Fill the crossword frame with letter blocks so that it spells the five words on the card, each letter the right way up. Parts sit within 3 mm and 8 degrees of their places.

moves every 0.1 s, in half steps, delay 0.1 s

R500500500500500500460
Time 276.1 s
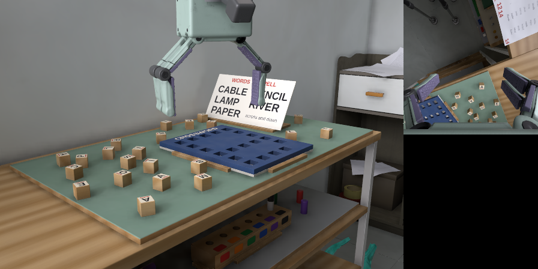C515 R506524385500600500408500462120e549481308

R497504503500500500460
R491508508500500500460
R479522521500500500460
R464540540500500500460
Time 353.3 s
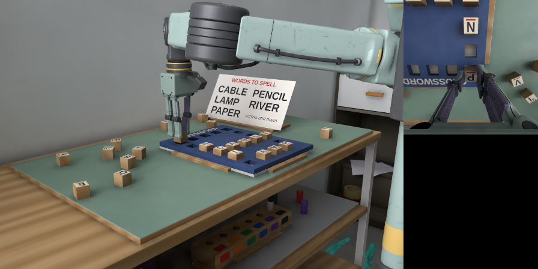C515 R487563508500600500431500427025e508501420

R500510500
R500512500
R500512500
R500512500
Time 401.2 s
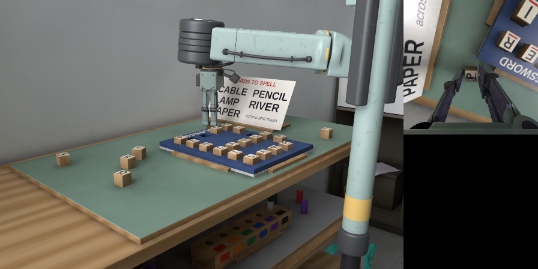C515 R508569561500600500468500405030e501507471

hold
hold
R501480498
R499458496500496500500e502474494
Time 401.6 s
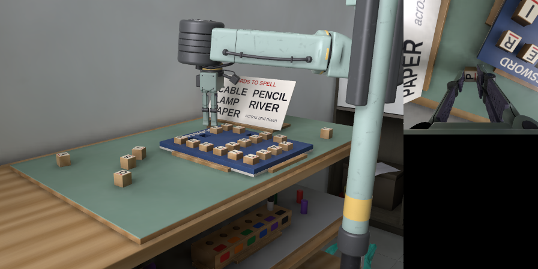C515 R508569561500600500468500405025e501507471

R497442480500482500500e502462480
R493440459501462498500
R489460430501438498500
R487484407500418500500e500482406
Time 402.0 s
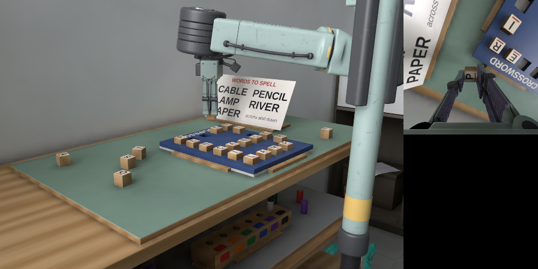C515 R508559557500600500482500402025e501501467

R487498394498404499500e506482393
R485500394499404498500e513480396
R487502407499416498500
R490506426498432499500
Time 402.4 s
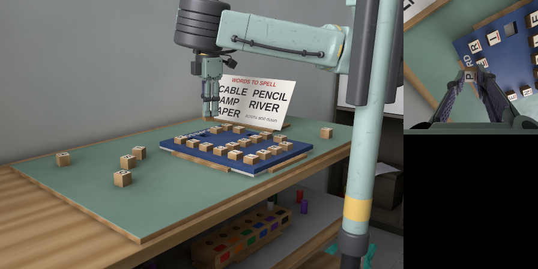C515 R505557536500600501545501411025e502497445

R493520459498460499500
R497532482498482499500
R499530496
R501522498
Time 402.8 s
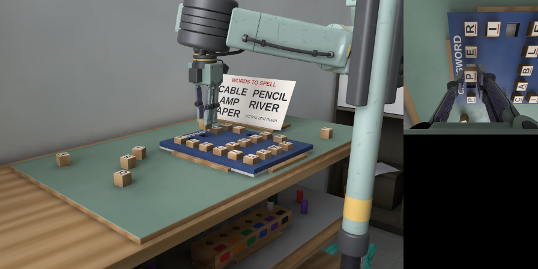C515 R503560525500600500572500431025e504497435

R500510500
hold
hold
hold
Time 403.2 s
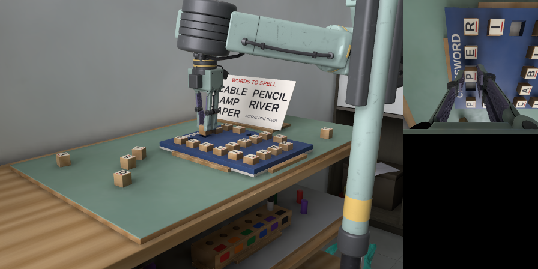C515 R503563525500600500572500431025e504499435

hold
R500502500
R498506499
R498510499
R500510500
R500510500e500498500
